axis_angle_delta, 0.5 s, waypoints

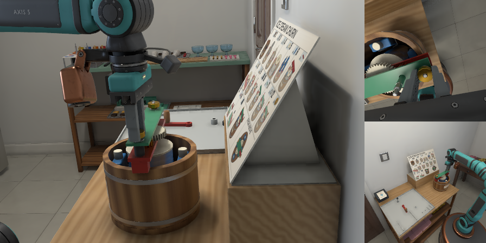R 574 -8 1031, 0 0 -100, 18 -98 0, 25. Camera 930 -628 1284, -37 87 -32, 93 37 -7

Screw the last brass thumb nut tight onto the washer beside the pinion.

position: 0.0 0.0 0.0; rotation: 0.01 0.01 1.00 12.6; gripper: 4.0
